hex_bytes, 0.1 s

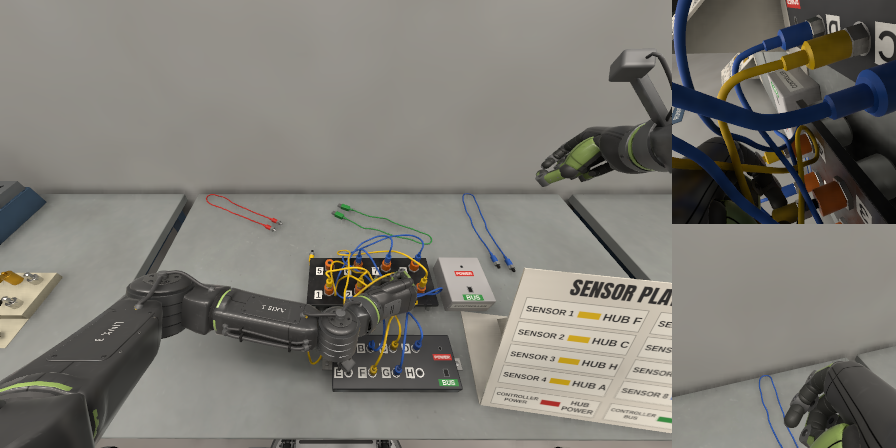R 355 277 366, -36 88 30, 64 0 77, 11, tips 18 29 107, 17 66 108, 7 44 74, -10 40 66, -21 39 59. L 128 519 301, 12 41 90, -99 0 13, 2, tips 16 -35 105, 18 -58 108, 7 -45 62, -10 -43 56, -22 -42 50. Base. Head 0 48. Camera 619, 0 74 67, 100 0 0

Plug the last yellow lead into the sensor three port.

800800800800800800E1E800800800800800800800800800800800800800800800800800800800800800FE980A7D87E58078297E5800800800800800800800800800800800800800800
